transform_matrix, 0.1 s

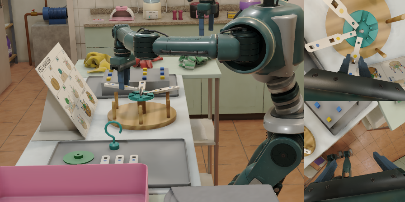R 364 -313 275, 0 0 -100, 0 -100 0, 110. L 557 100 124, 0 1 -100, 10 99 1, 25. Base. Camera -362 1761 697, 41 -85 -32, -90 -43 -3
right matrix: 1.000 0.000 0.000 0.364 0.000 -1.000 0.001 -0.313 0.000 -0.001 -1.000 0.275; gripper: 0.110
left matrix: -0.995 0.102 -0.005 0.557 0.102 0.995 0.008 0.100 0.006 0.007 -1.000 0.124; gripper: 0.025
base: 0.000 0.000 0.000

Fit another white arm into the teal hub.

left matrix: -0.995 0.102 -0.006 0.557 0.102 0.995 0.000 0.101 0.006 -0.001 -1.000 0.113; gripper: 0.000
